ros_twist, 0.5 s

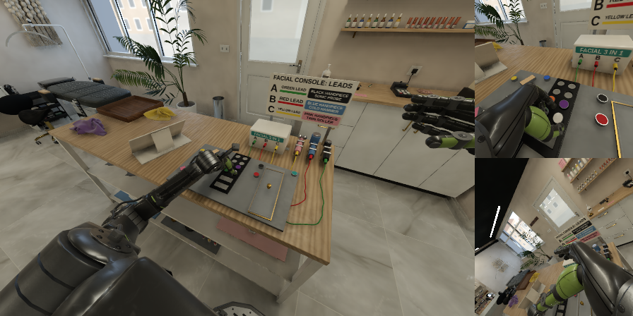R 430 -94 461, -2 99 -10, 99 3 10, 96, tips 15 -12 123, 21 106 124, 4 106 125, -13 107 122, -28 104 102. L 541 324 60, 37 -34 -86, -69 -72 -1, 20, tips 15 -22 124, 15 -72 126, 7 -44 74, -10 -40 66, -21 -39 59. Base. Camera 96 43 571, 66 38 -65, 50 -87 0

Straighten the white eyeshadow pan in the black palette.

right_twist: {linear: {x: 0.000, y: 0.000, z: 0.000}, angular: {x: 0.00, y: 0.00, z: 0.00}}
right_gripper: {position: 0.096}
right_thumb: {thumb_x: 0.000, thumb_y: 0.000, thumb_z: 0.000}
right_index: {index_x: 0.000, index_y: 0.000, index_z: 0.000}
right_middle: {middle_x: 0.000, middle_y: 0.000, middle_z: 0.000}
right_ring: {ring_x: 0.000, ring_y: 0.000, ring_z: 0.000}
right_little: {little_x: 0.000, little_y: 0.000, little_z: 0.000}
left_twist: {linear: {x: 0.004, y: -0.001, z: -0.012}, angular: {x: 0.00, y: 0.00, z: 0.00}}
left_gripper: {position: 0.021}
left_thumb: {thumb_x: 0.000, thumb_y: 0.000, thumb_z: 0.000}
left_index: {index_x: 0.000, index_y: 0.000, index_z: 0.000}
left_middle: {middle_x: 0.000, middle_y: 0.000, middle_z: 0.000}
left_ring: {ring_x: 0.000, ring_y: 0.000, ring_z: 0.000}
left_little: {little_x: 0.000, little_y: 0.000, little_z: 0.000}
cmd_vel: {linear: {x: 0.000, y: 0.000}, angular: {z: 0.000}}
